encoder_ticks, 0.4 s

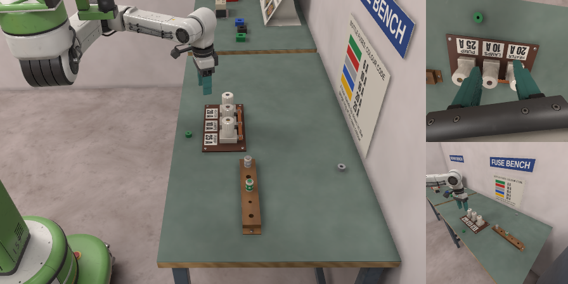R joints -91 84 93 124 97 91 132, 690 277 171, 0 0 -100, -26 97 0, 51. Torso joints 483. Base. Camera 722 -827 871, -1 76 -65, 100 -2 -4
1007,3000,3101,3461,3147,3089,3552,51,483,0,0,2048

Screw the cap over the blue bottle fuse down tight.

done
